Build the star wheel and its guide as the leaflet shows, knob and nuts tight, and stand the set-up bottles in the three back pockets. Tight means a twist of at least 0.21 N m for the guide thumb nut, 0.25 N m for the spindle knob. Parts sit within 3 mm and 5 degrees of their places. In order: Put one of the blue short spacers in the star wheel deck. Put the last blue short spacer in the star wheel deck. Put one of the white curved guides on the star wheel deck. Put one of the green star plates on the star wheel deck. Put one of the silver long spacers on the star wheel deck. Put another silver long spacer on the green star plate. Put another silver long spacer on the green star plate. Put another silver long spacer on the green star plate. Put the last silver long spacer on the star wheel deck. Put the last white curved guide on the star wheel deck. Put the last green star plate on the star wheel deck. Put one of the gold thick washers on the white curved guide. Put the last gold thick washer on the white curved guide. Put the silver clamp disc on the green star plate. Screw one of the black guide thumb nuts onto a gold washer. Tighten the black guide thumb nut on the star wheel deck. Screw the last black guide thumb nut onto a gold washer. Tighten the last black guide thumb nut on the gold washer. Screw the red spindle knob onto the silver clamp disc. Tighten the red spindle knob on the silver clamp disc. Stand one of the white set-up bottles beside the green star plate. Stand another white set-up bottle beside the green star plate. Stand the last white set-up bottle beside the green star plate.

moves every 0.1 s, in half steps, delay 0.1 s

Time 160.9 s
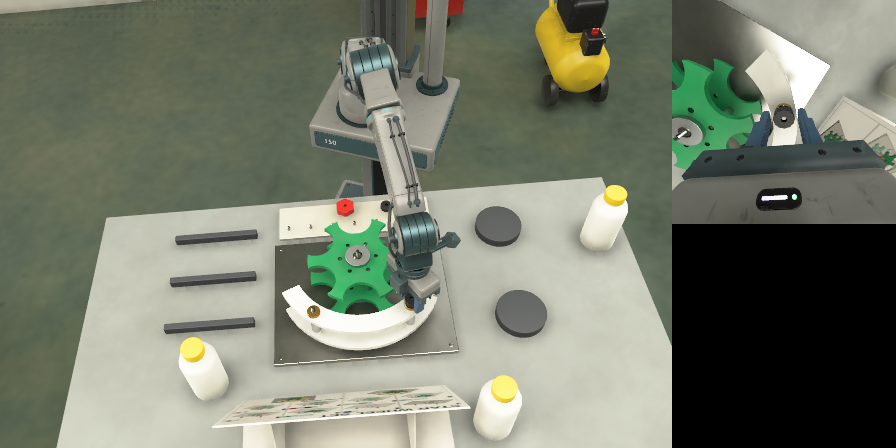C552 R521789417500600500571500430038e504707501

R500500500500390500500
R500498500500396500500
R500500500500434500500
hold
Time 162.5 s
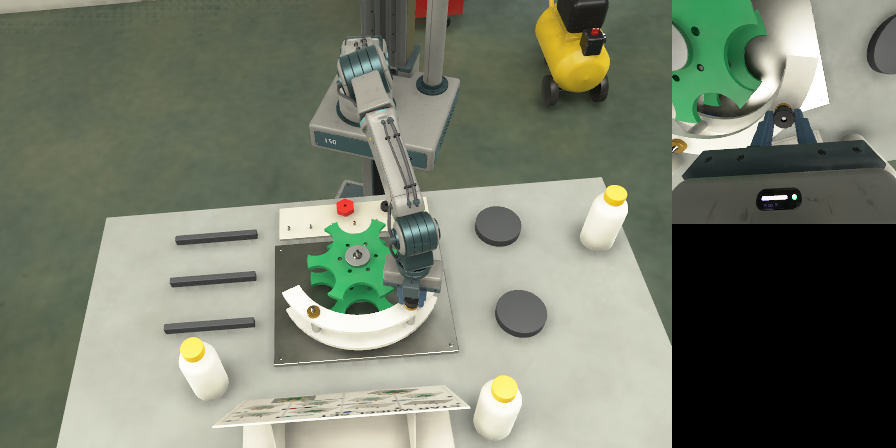C552 R521789417500600500592500461028e502707501

R500500500500612500500
R500500500500610500500
R499500499500610500500
R499500499500610500500
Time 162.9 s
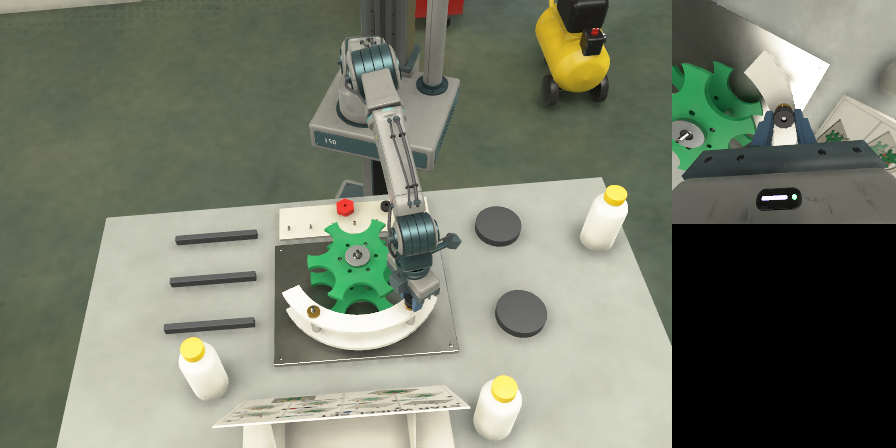C552 R521789417500600500544500410028e506707501

R499500499500610500500
R499500499500612500500
R499500499500612500500e533502504
R499500499500610500500
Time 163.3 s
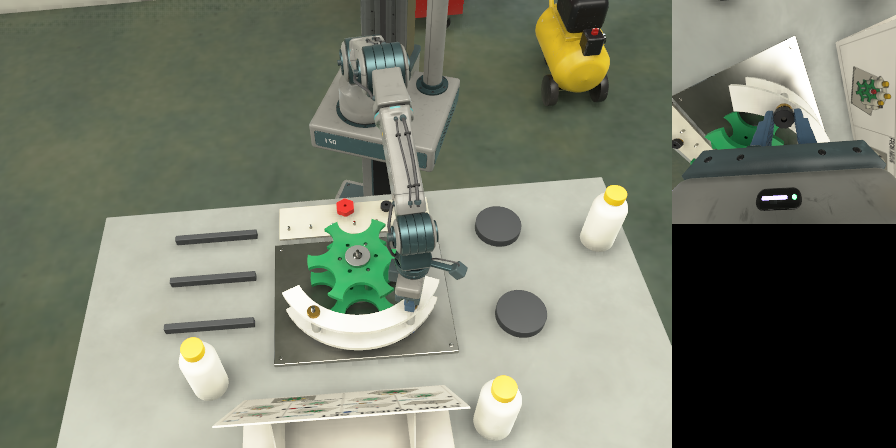C552 R521789418501600499455500411028e512706502

R499500499501610501500
R499500499501610501500
R500500497500610500500
R500500497500612500500
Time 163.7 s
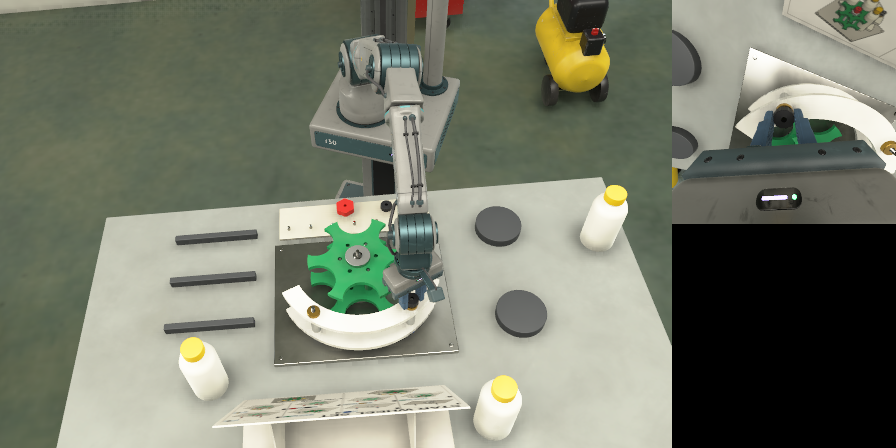C552 R521789418500600500408500462028e516707503

R500500497500612500500
R499500499500610500500
R497500497500610500500
R497500497500610500500
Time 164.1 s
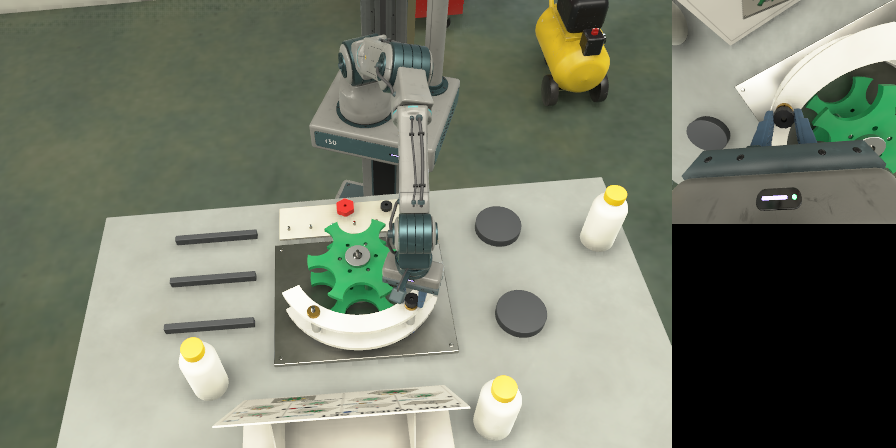C552 R521789418500600499409501542028e521708503

R497500497501612501500
R497500497501612501500
R499498499501610501500e530512501
R499498499499610501500
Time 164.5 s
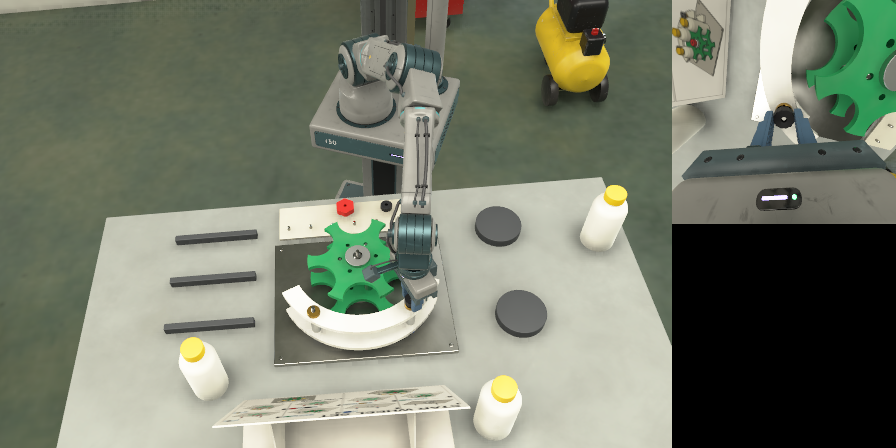C552 R521789418501600500469500595028e526710503

R499498499500610503500
R499498499501610501500
R499498499500612500500
R499498499500612500500
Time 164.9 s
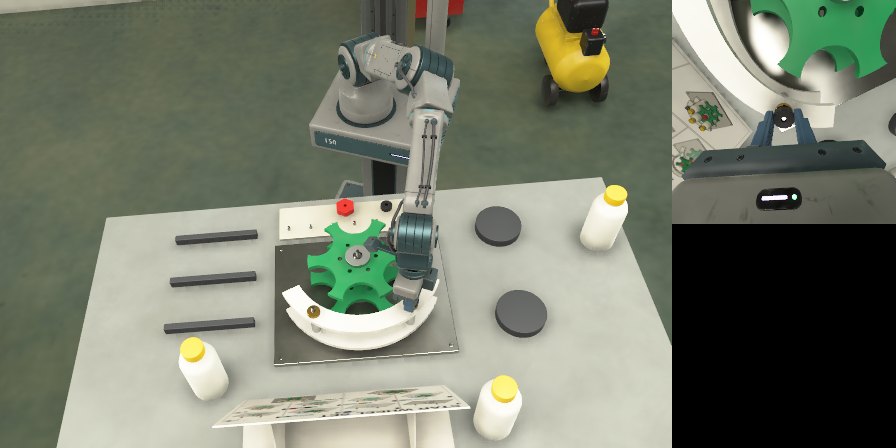C552 R521789417500600500548500588028e531712503

R499498499500610500500
R499498499500610500500
R499498499500604500514e521520498
R499498499500566500510
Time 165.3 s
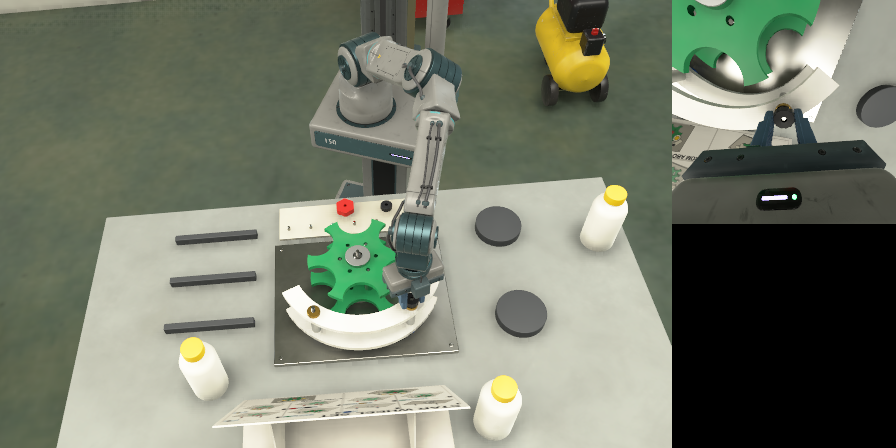C552 R521790417500600499597500525028e535714503

hold
R499502501
R499502501500492500500
R500500500500454500500
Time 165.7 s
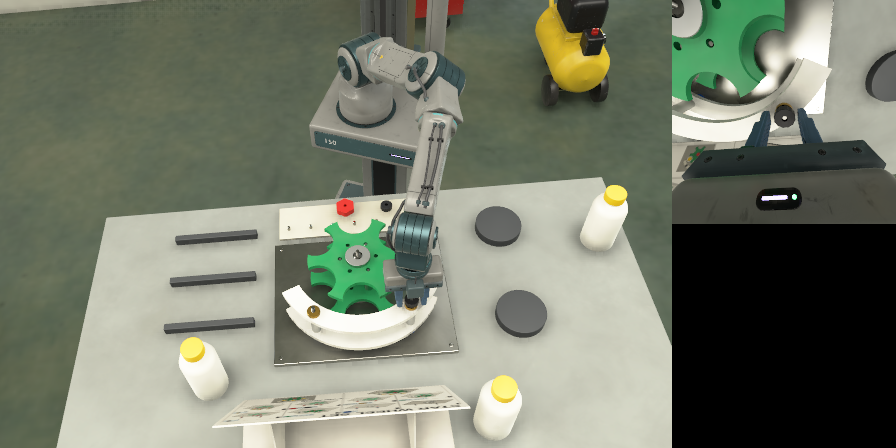C552 R521789417500600499600500508038e537716503

R500500500500414500500
R499500501500394500500
R499498501500390500500
R500498500500390500500
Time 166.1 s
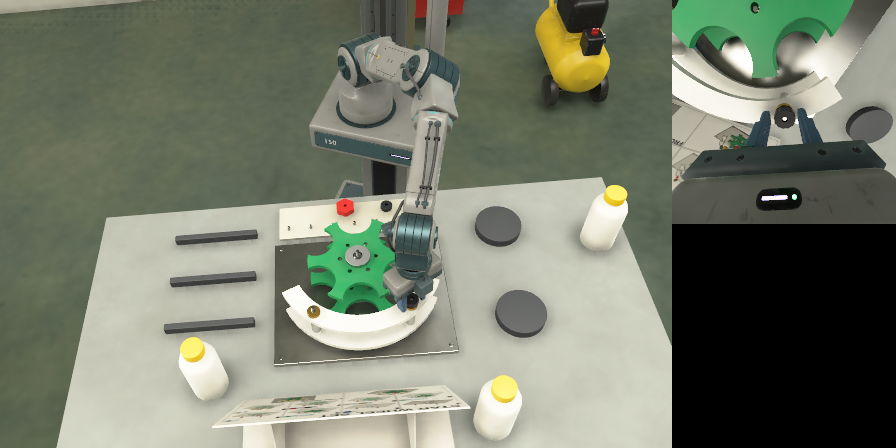C552 R521789417500600500570500571038e533713503

R500500500500388500500
R500500500500388500500
R500500500500390500500e486492500
R500498500500390500500
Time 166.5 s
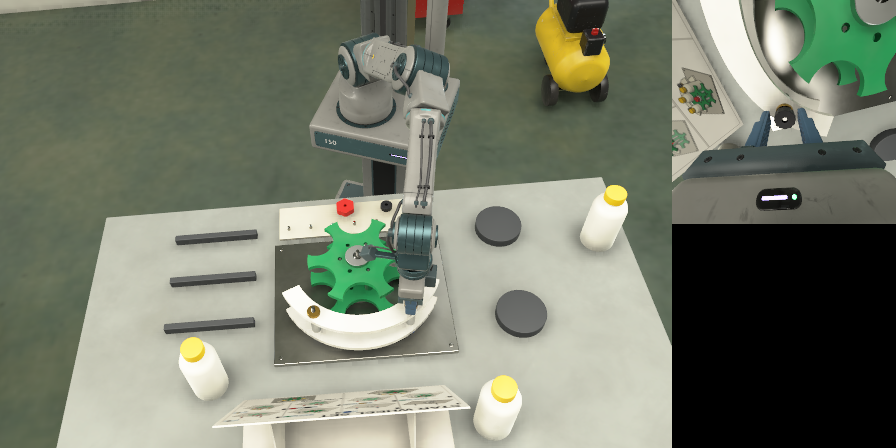C552 R521789417500600500495500600038e529711503

R501498501500390500500
R499498501500390500500
R497500500500390500500
R500500500500390500500
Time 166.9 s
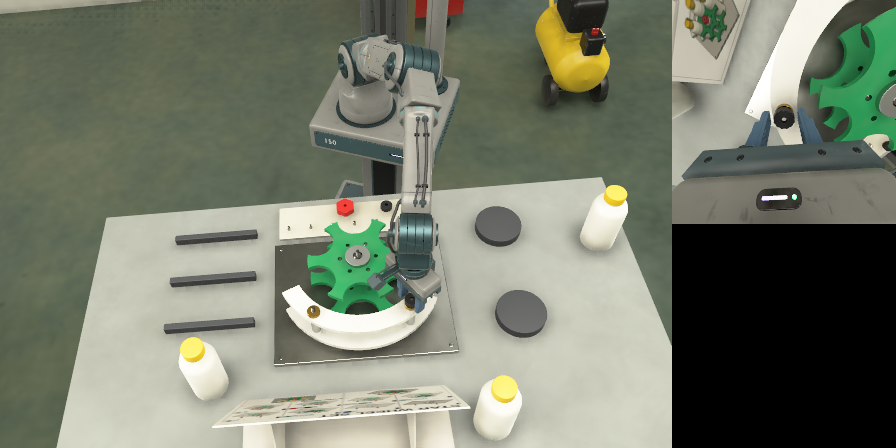C552 R521789417500600499424500565038e524709503

R500500500500390500500
R500500500500390500500
R500500500500390500500
R500500500500388500500e482496499
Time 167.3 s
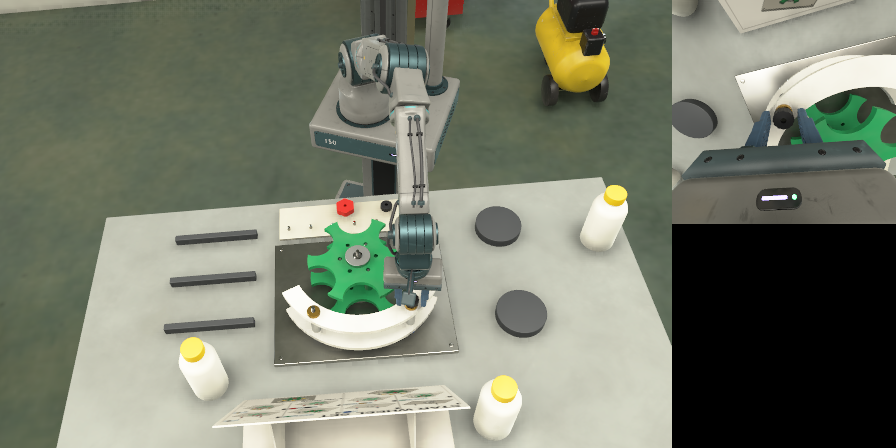C552 R521789417500600499401500489038e518707503

R499500501500388500500
R500500500500390500500
R500500500500390500500
R500498500500390500500
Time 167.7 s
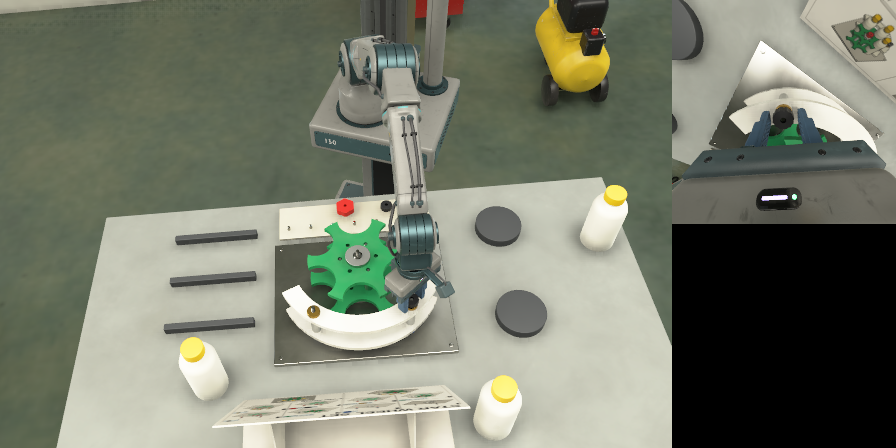C552 R521789417500600499433499426038e515707502

R500498500500390500500
R499500501500390500500
R499502501500390500500
R500500500500390500500
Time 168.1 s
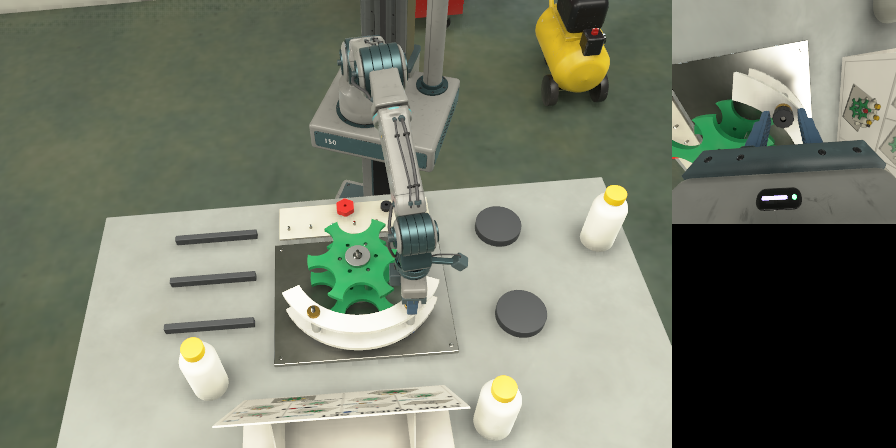C552 R520789417500600499518499402038e508707502

R500500500500390500500e483502497
R500500500500390500500
R500500500500390500500
R500500500500390500500
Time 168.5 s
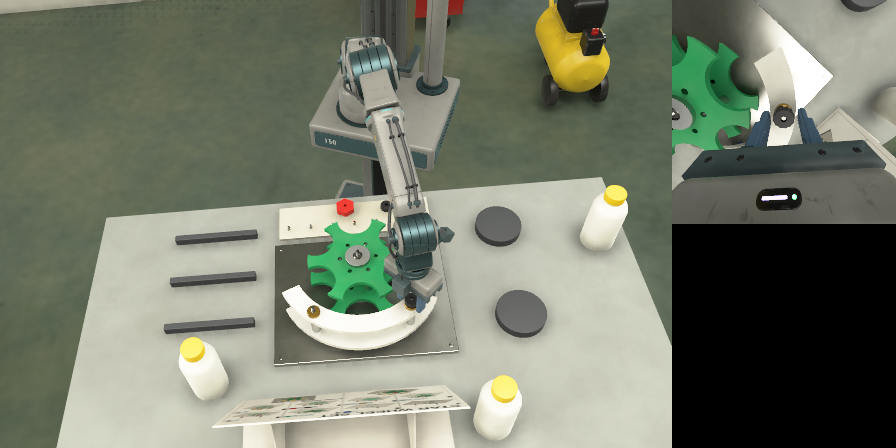C552 R521789417500600500578500438038e505707501

R499500501500396500500
R500500500500434500500
hold
R500500500
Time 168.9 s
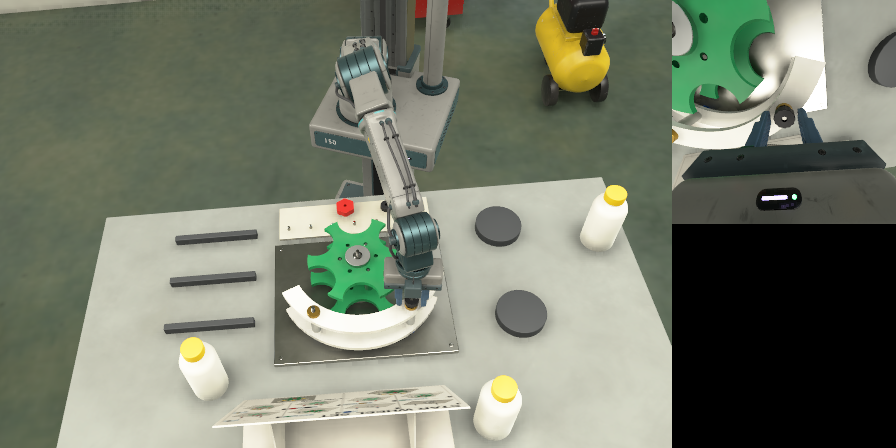C552 R520789417500600499600500492038e500708500

hold
R499500501500500500462
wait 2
R500498500
hold
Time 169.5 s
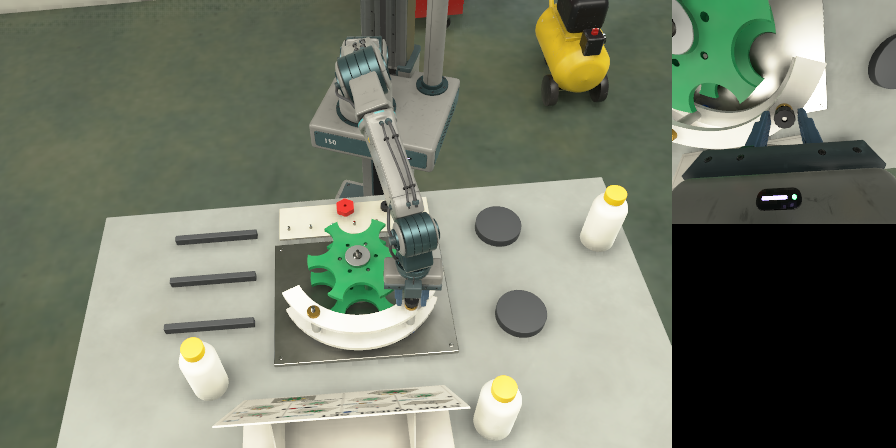C552 R520789417500600500600500493038e500708500

hold
hold
hold
R497500500500508500500
R497500500500542500500
